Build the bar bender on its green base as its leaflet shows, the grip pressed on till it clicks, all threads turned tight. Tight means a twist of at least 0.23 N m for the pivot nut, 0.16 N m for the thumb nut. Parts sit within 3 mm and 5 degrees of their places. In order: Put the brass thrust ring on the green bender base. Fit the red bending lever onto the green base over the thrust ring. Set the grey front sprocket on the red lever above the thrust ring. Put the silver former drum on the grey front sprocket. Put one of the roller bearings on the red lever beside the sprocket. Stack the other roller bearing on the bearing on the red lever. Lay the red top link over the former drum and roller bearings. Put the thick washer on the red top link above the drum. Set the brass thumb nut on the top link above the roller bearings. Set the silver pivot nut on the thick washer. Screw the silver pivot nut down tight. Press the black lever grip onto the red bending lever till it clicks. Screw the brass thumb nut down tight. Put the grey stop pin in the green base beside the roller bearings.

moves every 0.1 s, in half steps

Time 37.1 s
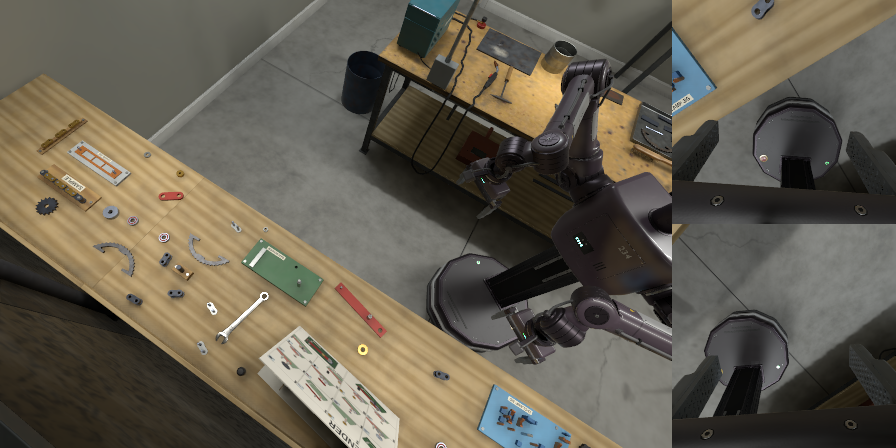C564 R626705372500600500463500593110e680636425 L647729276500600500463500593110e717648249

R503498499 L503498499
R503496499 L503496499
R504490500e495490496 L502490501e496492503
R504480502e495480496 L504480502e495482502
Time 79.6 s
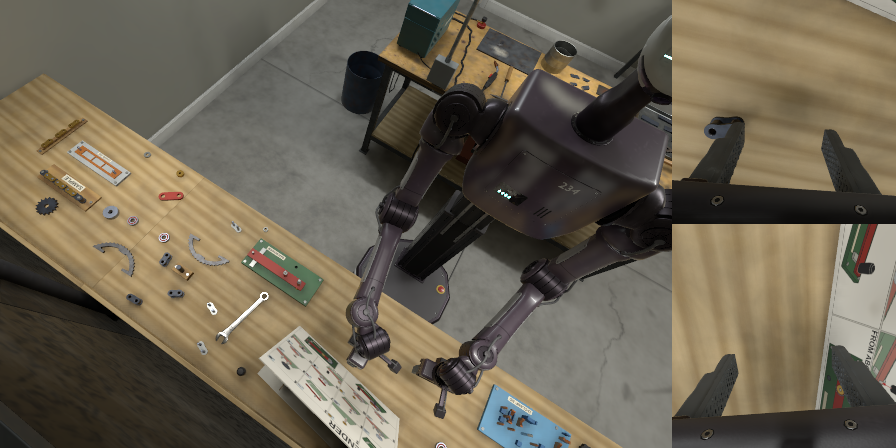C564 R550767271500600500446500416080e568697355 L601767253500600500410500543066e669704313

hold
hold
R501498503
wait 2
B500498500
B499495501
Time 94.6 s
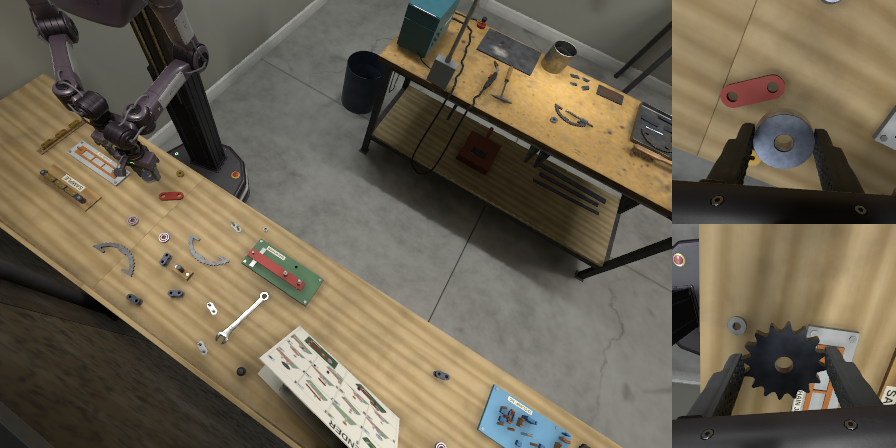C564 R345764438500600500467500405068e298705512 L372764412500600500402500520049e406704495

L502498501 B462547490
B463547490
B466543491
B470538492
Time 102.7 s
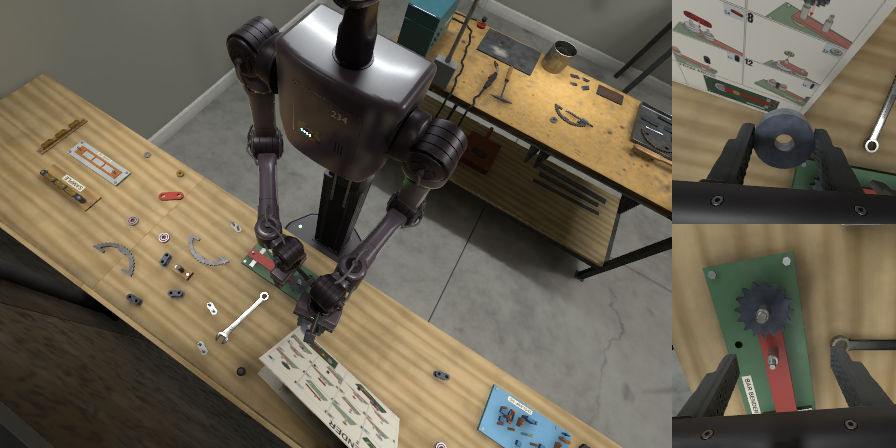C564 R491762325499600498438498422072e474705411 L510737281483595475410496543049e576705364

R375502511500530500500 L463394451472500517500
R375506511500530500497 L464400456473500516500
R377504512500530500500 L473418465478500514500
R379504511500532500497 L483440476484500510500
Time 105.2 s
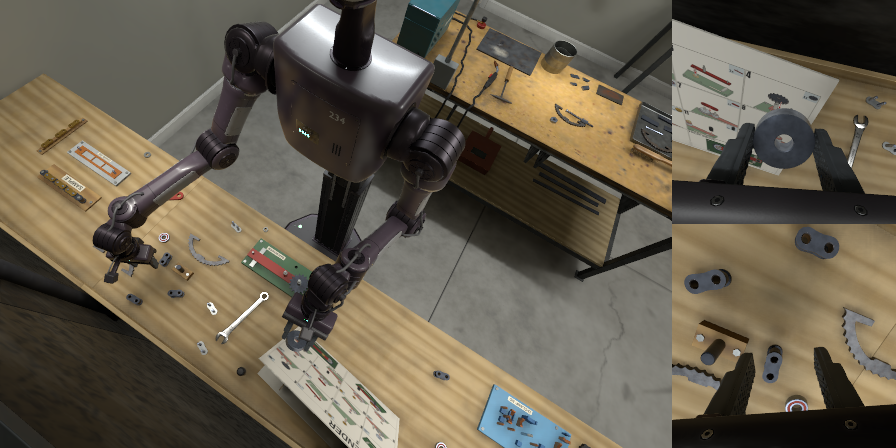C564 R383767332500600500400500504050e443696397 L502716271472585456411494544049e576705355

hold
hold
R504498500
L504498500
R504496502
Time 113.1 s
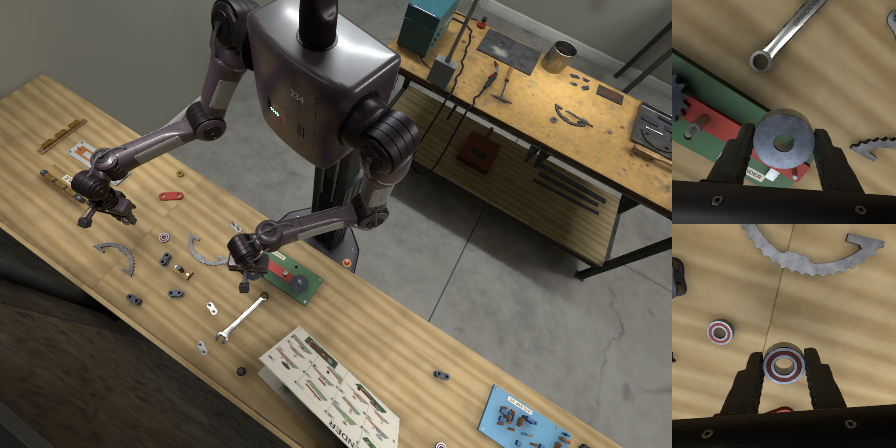C564 R364765366501600500402501520034e436697420 L471765327501600500400501503049e556706361

B464524559
B468521552
B477516539
B488508522
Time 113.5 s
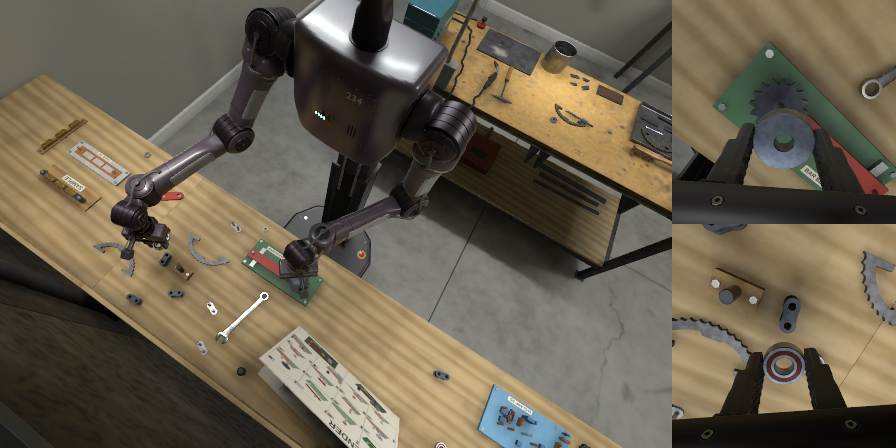C564 R393763346499600500400499504034e451696410 L504764325499600500401499488049e579706372

hold
hold
hold
hold
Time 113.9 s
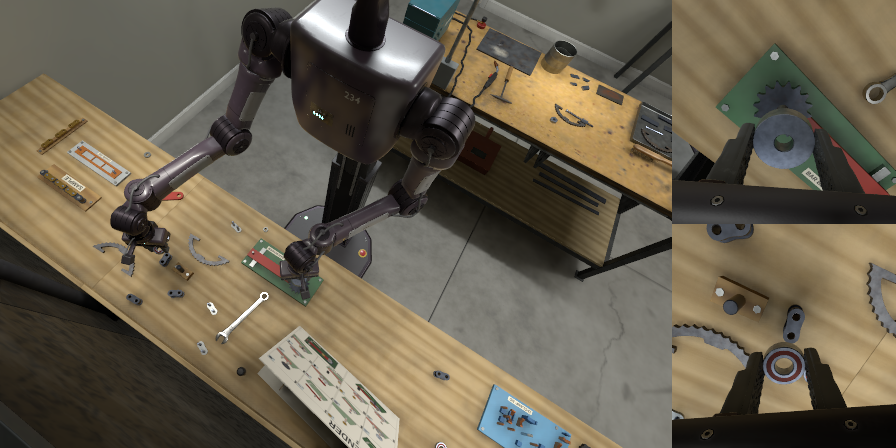C564 R391765345501600500400501503034e451696409 L502765324500600500401500486049e580706372

hold
hold
hold
hold
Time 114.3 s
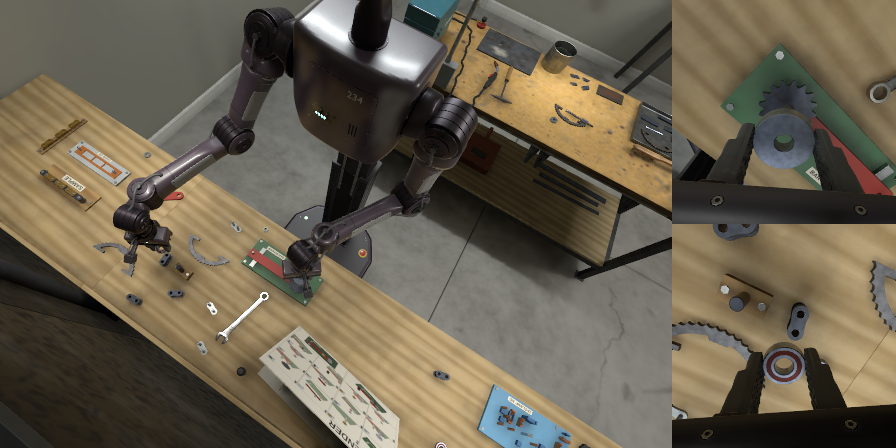C564 R393764345500600500400500503034e452697410 L504764325500600500401500486049e581706373

hold
hold
L499518502
L497538501
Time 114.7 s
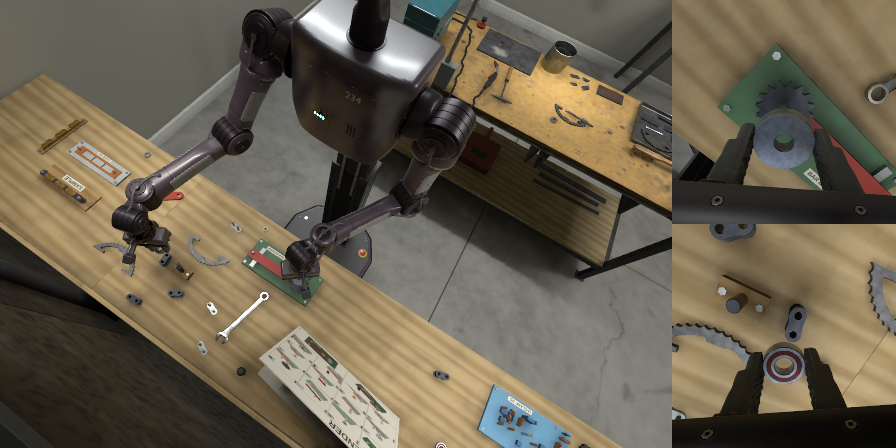C564 R392765345500600500400500503034e452697410 L503766325500600500401500486049e580706373

L498542499
L500536500
L502520501
L502504501
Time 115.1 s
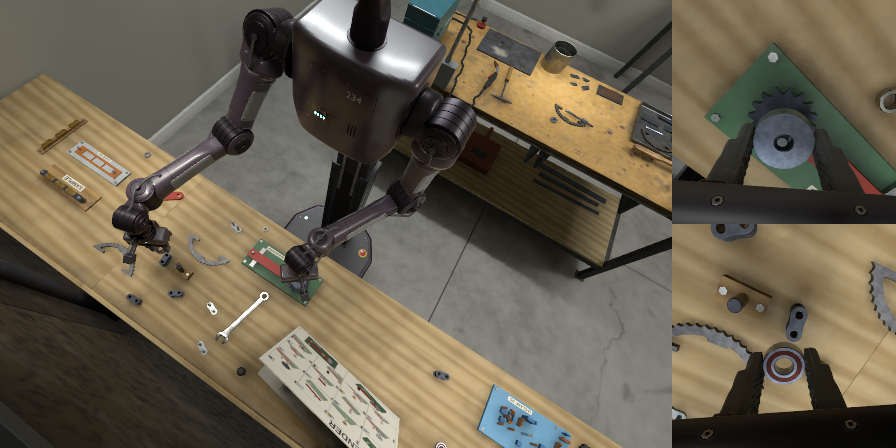C564 R392765345500600500400500503034e452697410 L502774324500600500401500486049e578706373

hold
hold
L504500502
L504502500
L503506499
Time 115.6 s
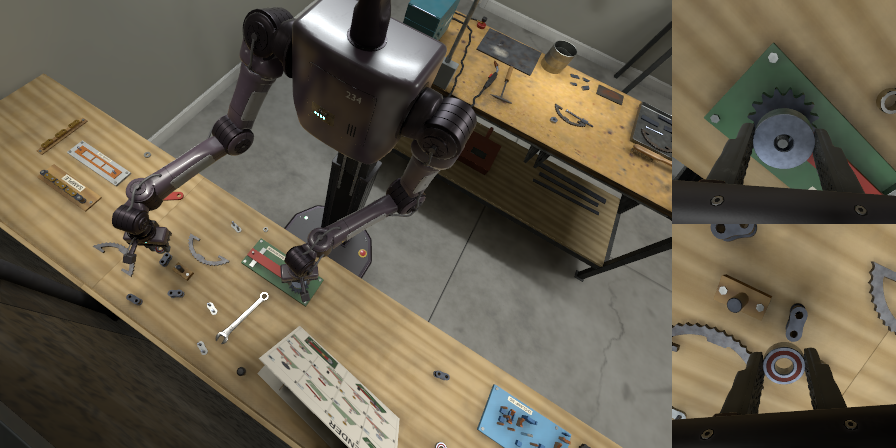C564 R392765345500600500400500503034e452697410 L503775324500600500401500486049e578706373

L502510501
L502522501
L500536500
L500522500
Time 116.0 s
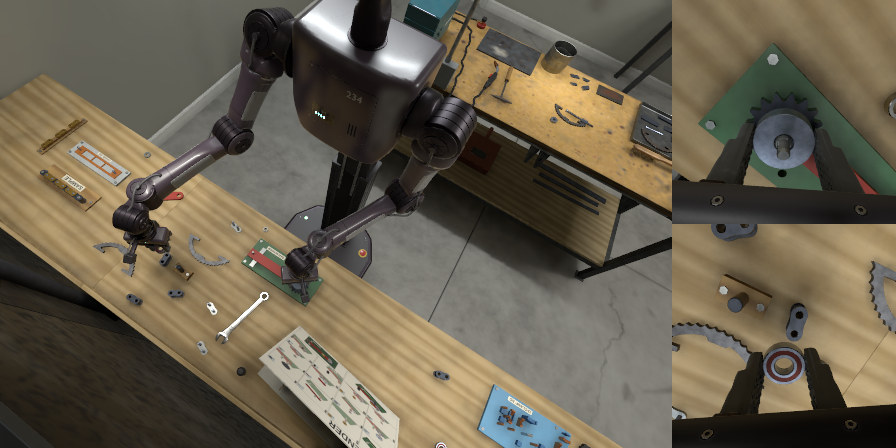C564 R392764345500600500400500503034e452696410 L503780325500600500401500486049e576706374

L500508500499500502511
hold
hold
hold
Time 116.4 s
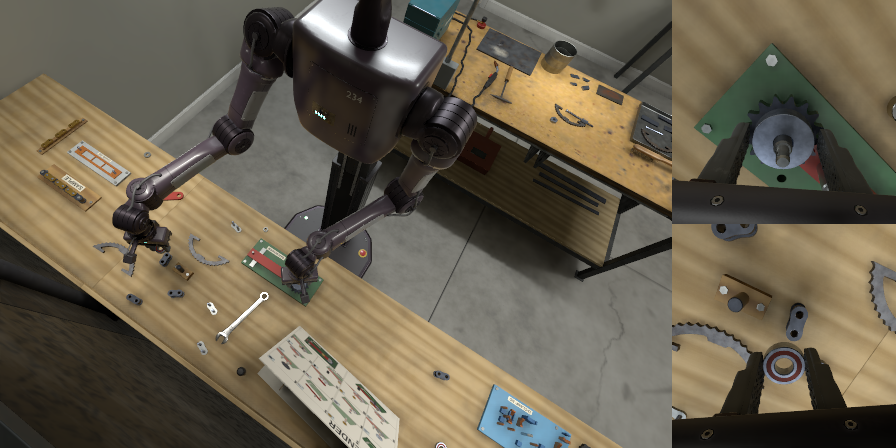C564 R392764345500600500400500503034e452696410 L503781324500600500401500487060e576706374

hold
hold
hold
hold
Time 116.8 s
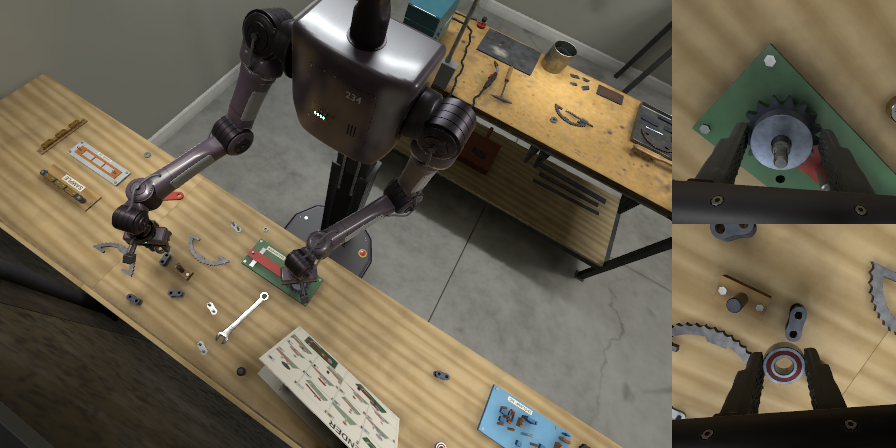C564 R392765345500600500400500503034e452697410 L502781324500600500401500486060e576706374

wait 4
L503498499
hold
hold
hold
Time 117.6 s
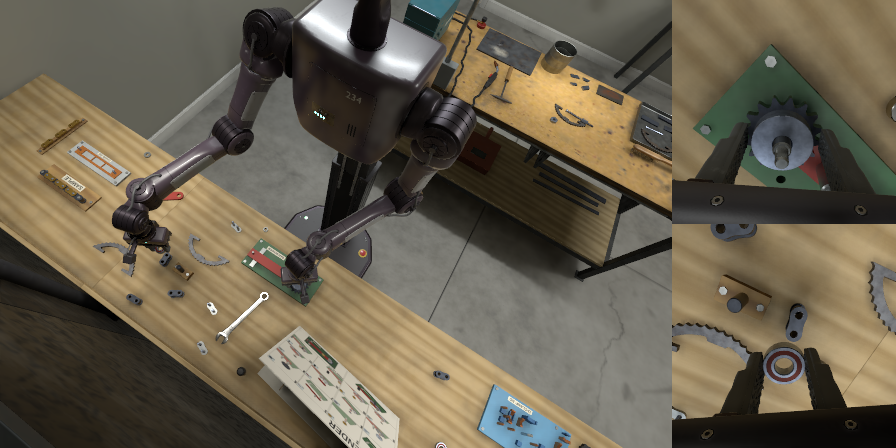C564 R392764345500600500400500503034e452697410 L502781324500600500401500486060e576706374

R544496497500492500500 L502470501
R587496491500482500500 L505438498500500500497
R614498488500476500500 L520418492
R621498487500474500500 L536420484499500502500
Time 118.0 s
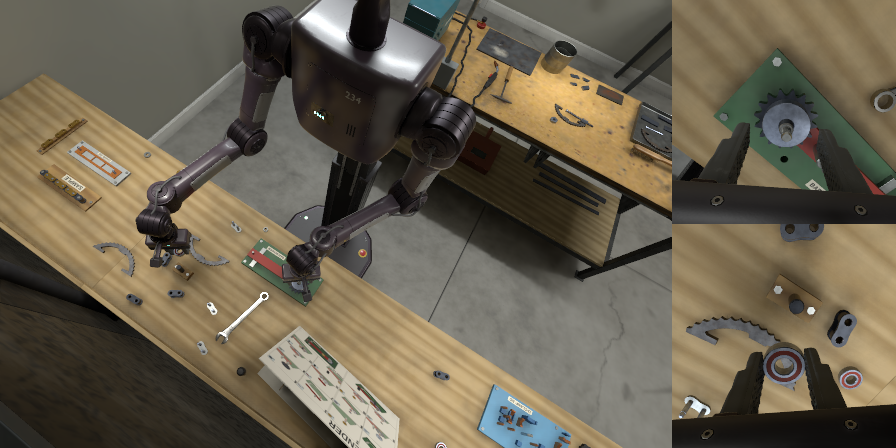C564 R411764343500600500401500489034e461701413 L505767323499600499401499486057e579706373

R625498485500474500500 L560454471499500502497
R622500486500474500500 L583494458501500498493
R621500485500474500500 L590514452
R621500485501474498500 L583518456501500498500
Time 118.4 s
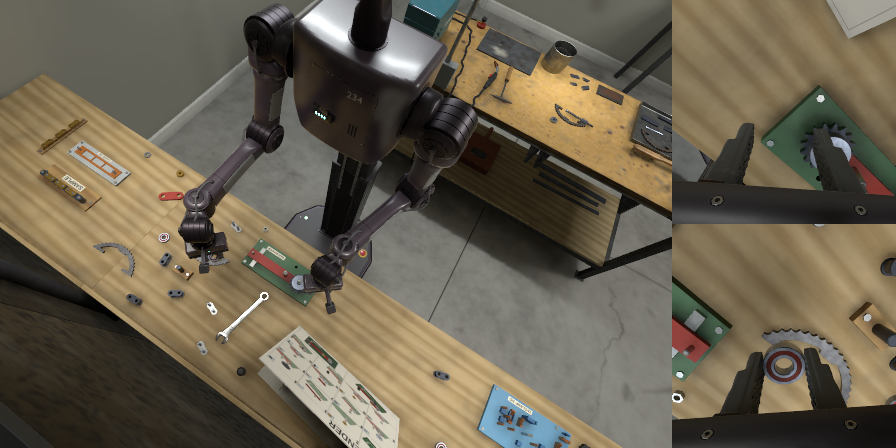C564 R438764339499600500405499470034e473704419 L522766314499600500401499486050e584705378

R622498486501474498500 L567514468
R622498486500474500500 L546510478501500498500
R621500487500474500500 L523504489
R619500488499474497500 L507500499500500500497
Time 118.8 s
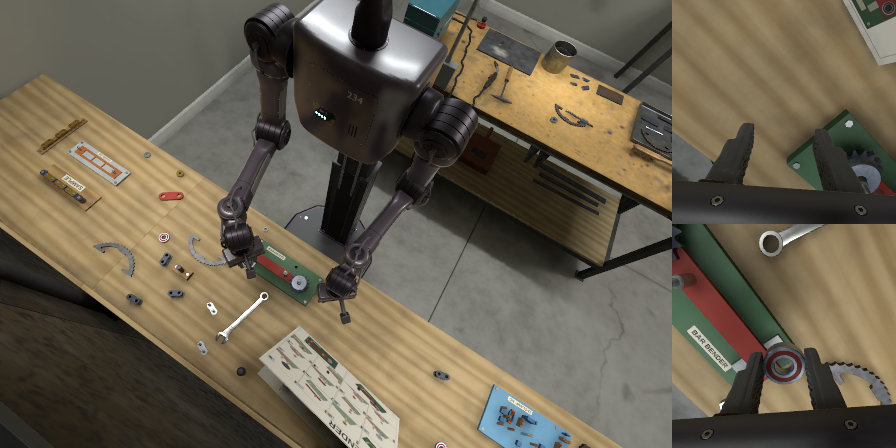C564 R465764336499600500413500451034e478705422 L530767309500600501401500486050e584705381

R620500486499474497500
R615498487500474500500
R596498490500478500500
R572498493498484499500
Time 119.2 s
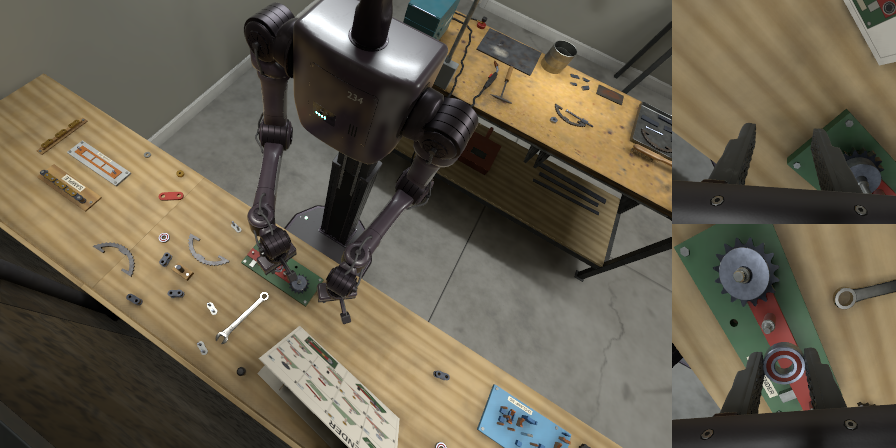C564 R487764333499600500423500437034e480705420 L530767309500600501401500486047e584704381

R539498497
R513500502501498498500
hold
R498498504500500500500
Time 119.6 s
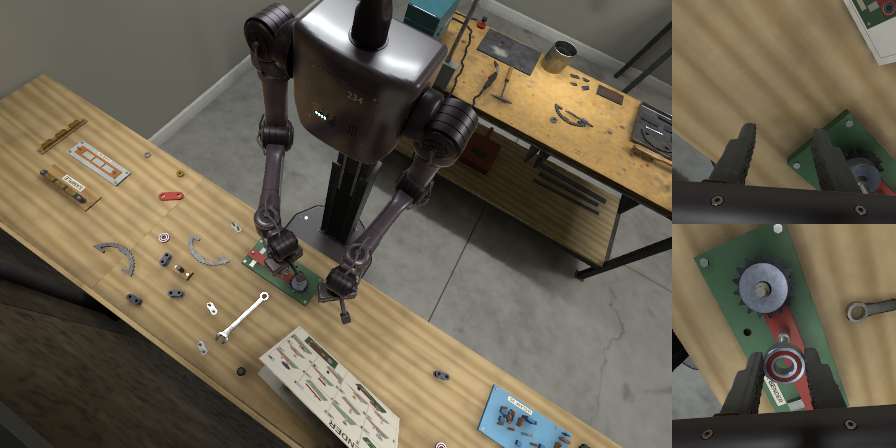C564 R491765332500600500424500435034e481705419 L530767309500600501401500486047e584704381

R499498502
hold
hold
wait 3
R496498503 L498500504
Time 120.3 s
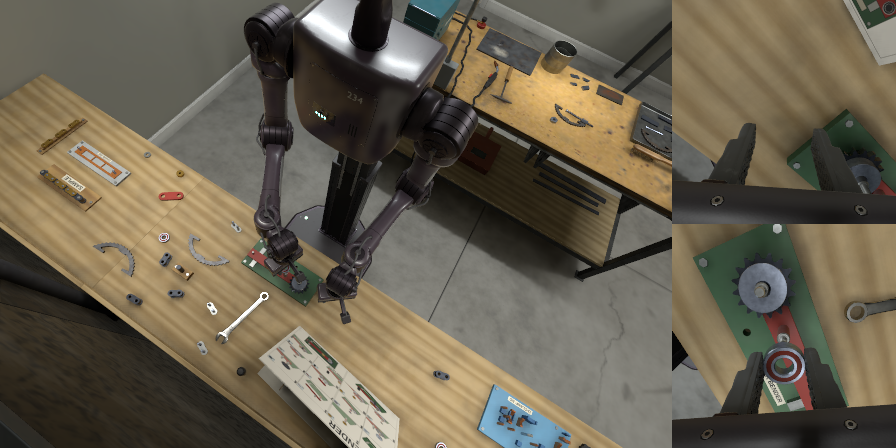C564 R491764332500600500424500435034e481705419 L530767309500600500401500486047e584704381

hold
L499498502
hold
L499498502
R501504503
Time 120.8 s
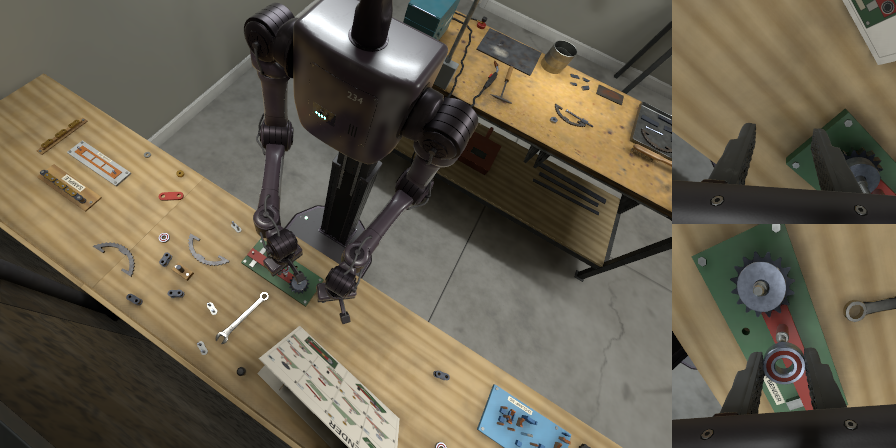C564 R490764332500600500424500435034e481705419 L530768309500600500401500486047e584704381

R504522500
R507538499
R503544499
R500540500
